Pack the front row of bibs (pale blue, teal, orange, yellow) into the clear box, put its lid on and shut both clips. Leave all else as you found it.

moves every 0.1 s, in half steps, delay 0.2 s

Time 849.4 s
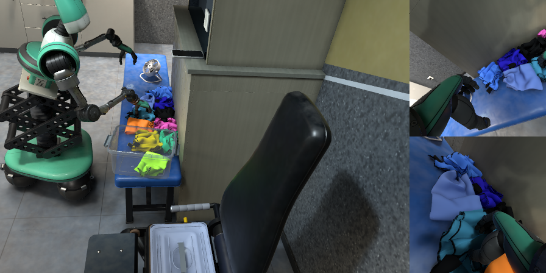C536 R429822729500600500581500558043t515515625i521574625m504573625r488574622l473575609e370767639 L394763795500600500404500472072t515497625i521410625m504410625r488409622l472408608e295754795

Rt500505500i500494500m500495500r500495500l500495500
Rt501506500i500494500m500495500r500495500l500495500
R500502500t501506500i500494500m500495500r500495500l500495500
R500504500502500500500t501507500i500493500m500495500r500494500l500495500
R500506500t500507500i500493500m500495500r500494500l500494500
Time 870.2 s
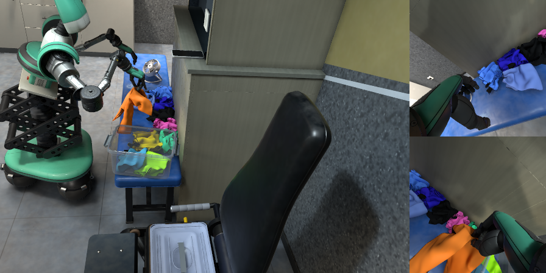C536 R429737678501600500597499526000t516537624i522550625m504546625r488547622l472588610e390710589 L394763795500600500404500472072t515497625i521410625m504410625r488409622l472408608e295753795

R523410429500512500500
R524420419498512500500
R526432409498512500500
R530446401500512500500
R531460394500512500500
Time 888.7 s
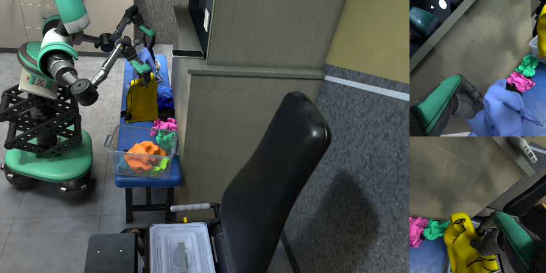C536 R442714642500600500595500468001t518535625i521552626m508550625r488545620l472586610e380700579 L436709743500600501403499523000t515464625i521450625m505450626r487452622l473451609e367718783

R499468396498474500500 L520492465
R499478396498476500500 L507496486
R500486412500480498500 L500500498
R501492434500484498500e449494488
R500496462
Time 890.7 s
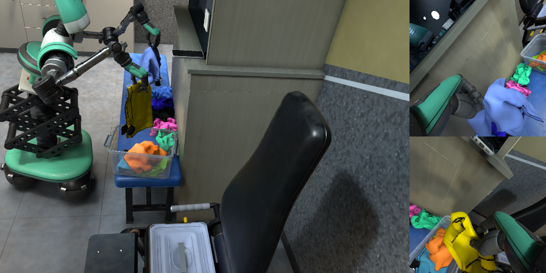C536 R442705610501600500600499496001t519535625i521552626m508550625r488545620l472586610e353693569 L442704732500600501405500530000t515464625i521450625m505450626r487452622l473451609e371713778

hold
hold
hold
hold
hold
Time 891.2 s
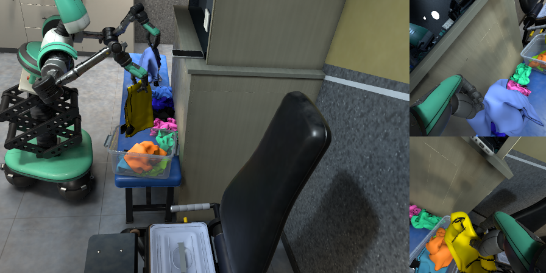C536 R442705610501600500600499496001t519535625i521552626m508550625r488545620l472586610e353693569 L442704732500600501405500530000t515464625i521450625m505450626r487452622l473451609e371713778

hold
hold
hold
hold
hold
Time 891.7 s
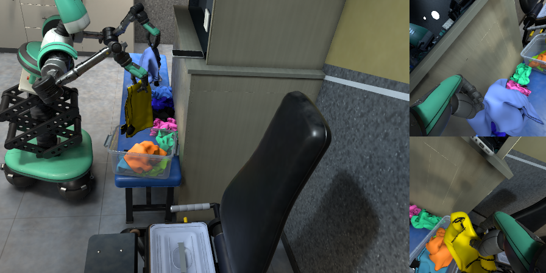C536 R442705610501600500600499496001t519535625i521552626m508550625r488545620l472586610e353693569 L442704732500600501405500530000t515464625i521450625m505450626r487452622l473451609e371713778

R500518504500510500500
R500540508500522500500
R500556510500532502500
R501560512500536500500
R501562512500538500500
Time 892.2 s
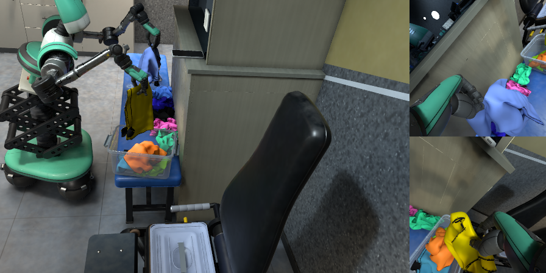C536 R442712611500600500598500483001t519535625i521552626m508550625r488545620l472587610e352693569 L442704732500600501405500530000t515464625i521450625m505450626r487452622l473451609e371713778

R501562512500536500500
R498562510500536500500
R498566508500534500500
R498580508500524500500
R496594508
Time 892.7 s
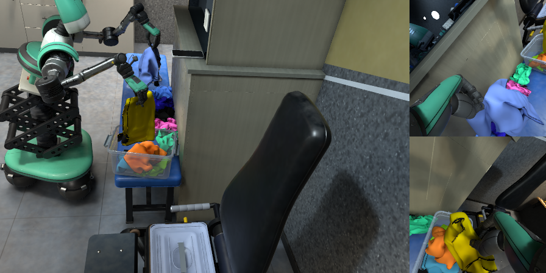C536 R442728613500600500588500452001t519535625i521552626m508550625r488545620l472587610e356694570 L442704732500600501405500530000t515464625i521450625m505450626r487452622l473451609e371713778

R494602504
R494604500
R492606500
R492606502502500500500
R492606502
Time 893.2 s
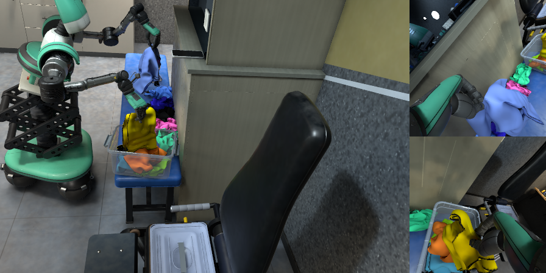C536 R441755614500600500585500448001t519535625i521552626m508550625r488545620l472587610e357694570 L442704732500600501405500530000t515464625i521450625m505450626r487452622l473451609e371713778

R490606500
R488606499
R488604499
R488604501
R488600501
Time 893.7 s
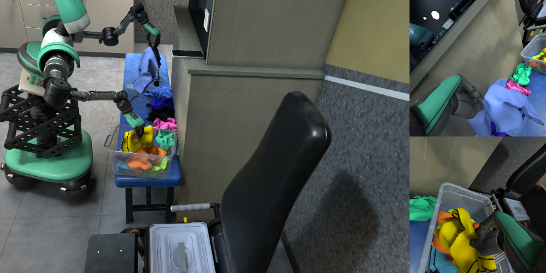C536 R439783614500600500585500448001t519535625i521552626m508549625r488545620l472587610e363699571 L442704732500600501405500530000t515464625i521450625m505450626r487452622l473451609e371713778

R490584498
R492562498
R496532500
R498510500
hold
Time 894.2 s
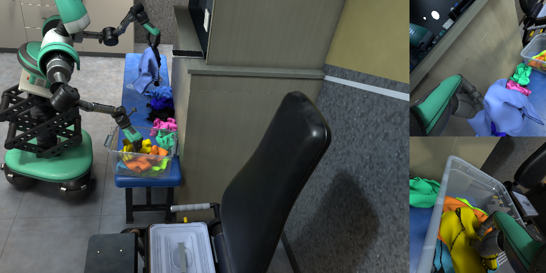C536 R437802614500600500585500448001t519535625i521552626m508550625r488545620l472587610e368706573 L442704732500600501405500530000t515464625i521450625m505450626r487452622l473451609e371713778

hold
hold
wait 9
R500494500t501538480i498478490m497490495r500500499
R500486500t498518493i499497498m497504500r499511502l500503499
R500480500t496485501i501524502m497526502r498535504
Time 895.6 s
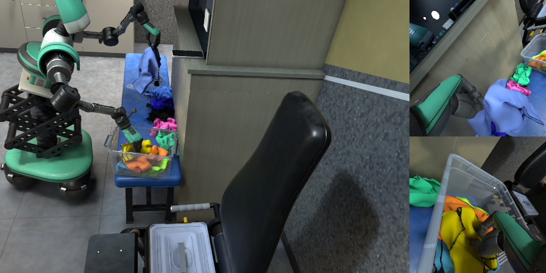C536 R437801614500600500585500448001t519535625i521552626m508550625r488545620l472587610e368706573 L442704732500600501405500530000t515464625i521450625m505450626r487452622l473451609e371713778

R500472498t496468500i501534500m498535501r499541503l500505498
R500450500t497462500i500535498m498530499r500532499l501503499
R500424500t499478499i500519497m499517498r500514498
R500402500t500494499m499508499r501506498l500504499
R500390498i500501500m500504500e457466486
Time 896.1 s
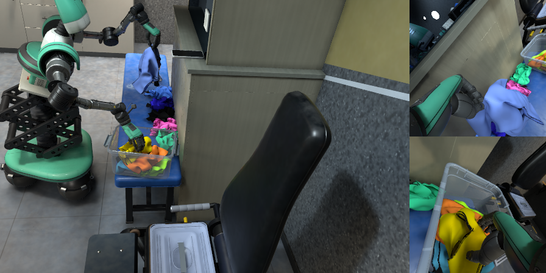C536 R437791614500600500585500448071t515503624i521590625m504587625r487589622l473589609e364701572 L442704732500600501405500530000t515464625i521450625m505450626r487452622l473451609e371713778

R499388488e449466486
R499392474500496502500i500499500
R498404448500484502500
R497420428500474500500
R497442426500474498500
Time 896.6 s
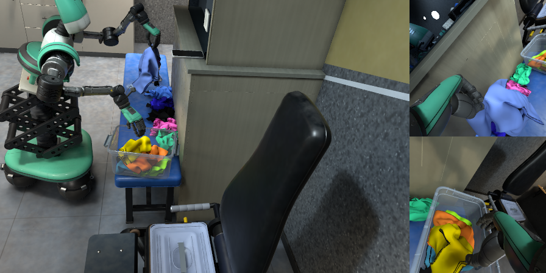C536 R437763609499600500588501452072t515503624i521590625m504590625r488591621l473592608e350690569 L442704732500600501405500530000t515464625i521450625m505450626r487452622l473451609e371713778

R497460440500478498500
R498478466
R499492486498496500500
hold
hold
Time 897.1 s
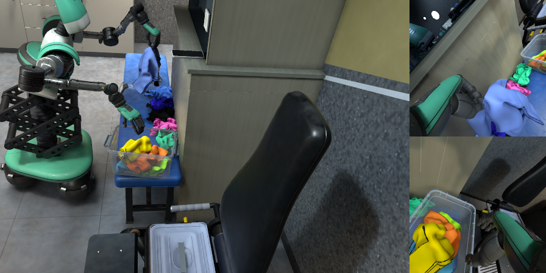C536 R436754597500600500594500466072t515503624i521590625m504590625r488591621l473592608e338683569 L442704732500600501405500530000t515464625i521450625m505450626r487452622l473451609e371713778

hold
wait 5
B500498500
B498495501
B496491502
B494487504
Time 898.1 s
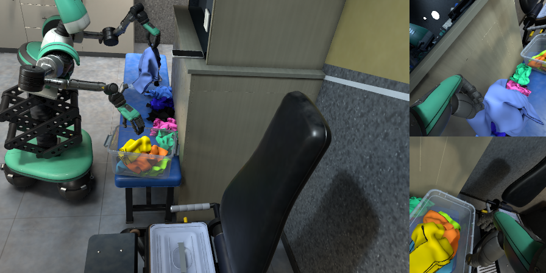C536 R436754596500600500594500466072t515503624i521590625m504590625r488591621l473592608e338683569 L442704732500600500405500530000t515464625i521450625m505450626r487452622l473451609e371713778

B493482505
B491478506
B489473507
B487469508
B485465510
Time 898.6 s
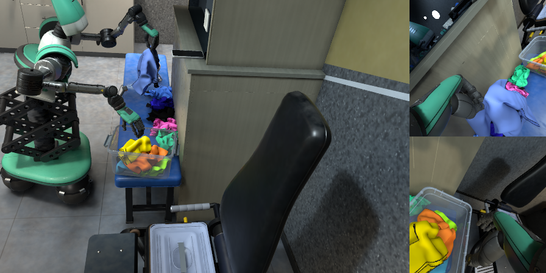C536 R437754588500600500595500467072t515503624i521590625m504590625r488591621l473592608e339683559 L441704724500600500404500529000t515464625i521450625m505450626r487452622l473451609e368713768

B484462511
B483459511
B482456512
R500500500 B480453513
B479451514
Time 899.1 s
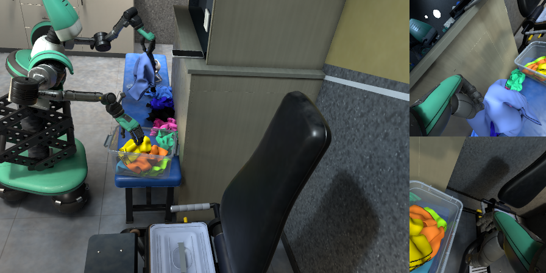C536 R439754572500600500596500471072t515503624i521590625m504590625r488591621l473592608e342683539 L437704708500600501403500525000t515464625i521450625m505450626r487452622l473451609e363713749

B478449514
B478447514
B478445514
B477444515
B477443516
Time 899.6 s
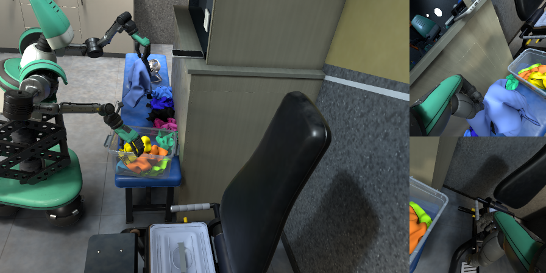C536 R442754550500600500597500476072t515503624i521590625m504590625r488591621l473592608e347683512 L433704686500600501402500520000t515464625i521450625m505450626r487452622l473451609e357713724

B476443516
B477443515
B477444515
B477444515
B477445515
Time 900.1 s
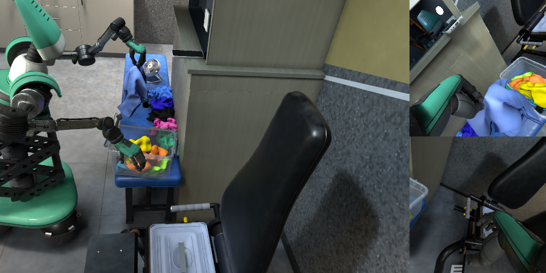C536 R447754527500600500598500481072t515503624i521590625m504590625r488591621l473592608e354683484 L431704662500600501401500514000t515464625i521450625m505450626r487452622l473451609e353713695

B478447514
B479449514
B480452513
B481454513
B482457511
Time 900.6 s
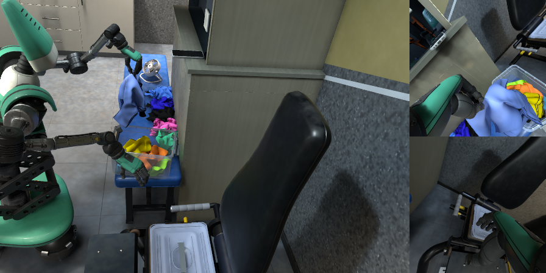C536 R453754505500600500599500487072t515503624i521590625m504590625r488591621l473592608e362683458 L429704639500600501400500509000t515464625i521450625m505450626r487452622l473451609e350713669

B483460511
B485464510
B486467509
B488471508
B489475507
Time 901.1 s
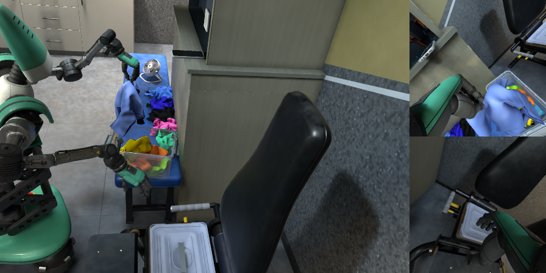C536 R457754490500600500600500490072t515503624i521590625m504590625r488591621l473592608e369683439 L429704623500600501400500505000t515464625i521450625m505450626r487452622l473451609e349713649

B491479506
B493484504
B496488503
B497493502
hold
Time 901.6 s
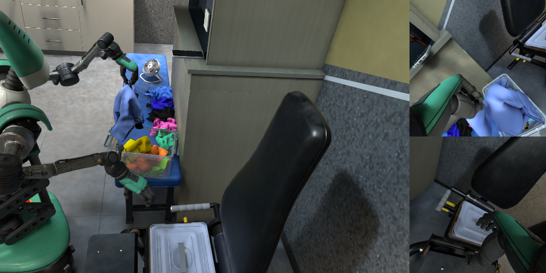C536 R460754482500600500600500492072t515503624i521590625m504590625r488591621l473592608e373683429 L429704614500600501400500504000t515464625i521450625m505450626r487452622l473451609e348713639

hold
hold
hold
hold
hold
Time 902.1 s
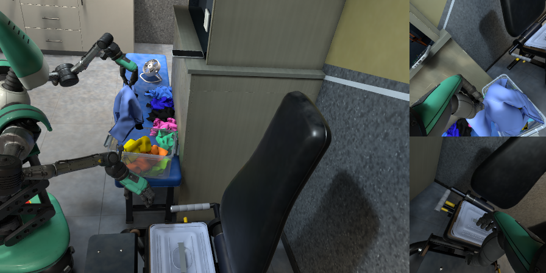C536 R460754482500600500600500492072t515503624i521590625m504590625r488591621l473592608e373683429 L429704614500600501400500503000t515464625i521450625m505450626r487452622l473451609e348713639

hold
hold
hold
hold
hold
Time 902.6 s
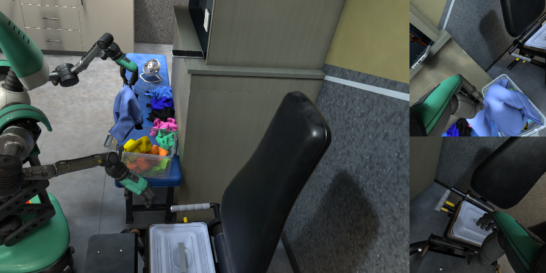C536 R460754481500600500600500492072t515503624i521590625m504590625r488591621l473592608e373683429 L429704614500600501400500503000t515464625i521450625m505450626r487452622l473451609e348713639

hold
hold
hold
hold
hold
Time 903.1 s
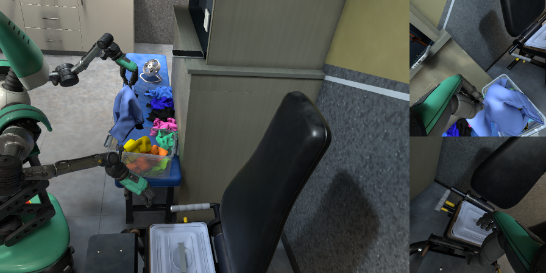C536 R460754481500600500600500492072t515503624i521590625m504590625r488591621l473592608e373683429 L429704614500600501400500503000t515464625i521450625m505450626r487452622l473451609e348713639

hold
hold
hold
hold
hold
hold
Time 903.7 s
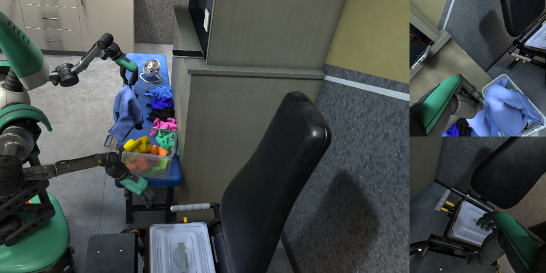C536 R460754481500600500600500492072t515503624i521590625m504590625r488591621l473592608e373683429 L429704614500600501400500503000t515464625i521450625m505450626r487452622l473451609e348713639

hold
R502500498t500501500i500498500r500499500l500498501 L502500502
R514510491500498500500t500507500i500493500m500494500r500494500l500492501 L522504509e498482506
R531522481500496500500t500513500i500487500m500488500r500488500l500486501 L545510520e504474502
R553538468500494500500t500512500i500487500m500488500r500488500l500488500 L567524529e508470496
R568548459500492500500t500511500i500488500m500488500r500488500l500490500 L577542531498500500500e514476489
R574554453500490500500t500509500i500495500m500495500r500495500l500496500 L567564527e510500490
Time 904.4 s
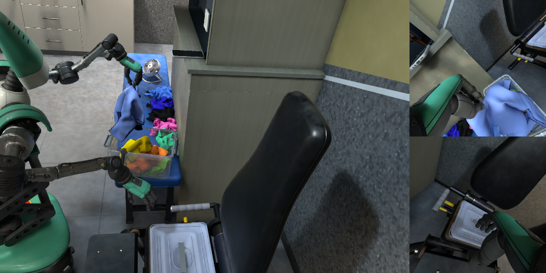C536 R466758478500600500600500495050t515514624i521578625m504580626r488580622l473579609e377685429 L437707617500600501400500504000t515464625i521450625m505450626r487452622l473451609e349709639

R576556452500488500500t500502500i500496500m500494500r500495500l500497500 L549584518
R576554452500490498500t500502500m500496500r500496500 L530598509
R576554451500490498500t500502500m500498500 L516602499
R578554450500490498500t501516497i500492499m500496499 L509602486500498498500
R578554450500490498500t500501500i499500500m500499500 L509598472
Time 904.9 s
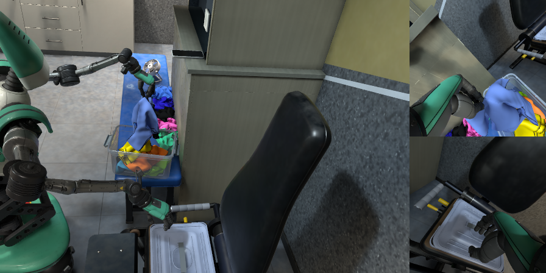C536 R486773465499600500600501504035t515521624i521571625m504571626r488571622l473573609e389693433 L449729621499600500400499504000t515464625i521450625m505450626r487452622l473451609e350715636

R576554451500490498500t500498501i500501501 L510598463
R574552453500492498500t499494501 L511598467
R560544461500494498500i500501500 L511602477e493536486
R543532472500494498500 L514604491
R523514485 L514602497
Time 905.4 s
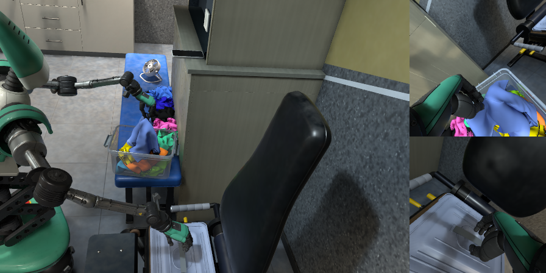C536 R504786454499600500599500512031t515524624i521570626m504570626r488571622l473573609e403706442 L452755614500600500400500503000t515464625i521450625m505450626r487452622l473451609e348727633

L512604499
L514602499
L514604499
L514604499
L514600501
